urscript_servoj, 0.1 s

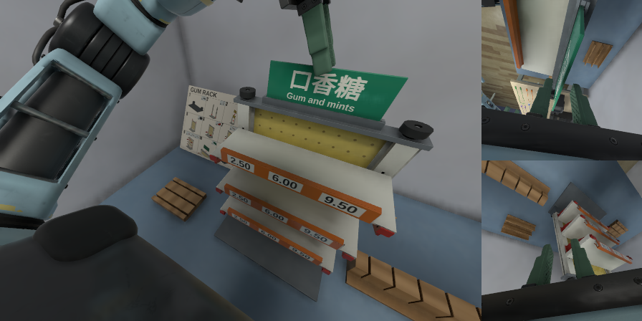R joints 142 62 -56 124 124 -100 -152, 354 -223 423, 23 35 -91, -75 66 7, 28. L joints 142 25 -65 80 -62 100 -22, 497 60 465, -3 -47 -88, 100 -3 -2, 28. Torso joints 336. Base. Head 29 43. Camera 210 39 521, 64 35 -69, 48 -88 0
servoj([2.4736, 1.0759, -0.9691, 2.1686, 2.1630, -1.7475, -2.6583]) # right
rq_move(190) # right
servoj([2.4698, 0.4317, -1.1269, 1.3902, -1.0793, 1.7436, -0.3875]) # left
rq_move(190) # left
set_torso([0.336])
set_base([0.000, 0.000, 0.0000])
set_head([0.4987, 0.7592])

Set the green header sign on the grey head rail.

servoj([2.4748, 1.0745, -0.9691, 2.1694, 2.1635, -1.7475, -2.6563]) # right
servoj([2.5239, 0.4541, -1.1086, 1.3619, -1.0528, 1.8192, -0.3853]) # left
set_base([0.000, 0.000, -0.0001])
set_head([0.4962, 0.7592])
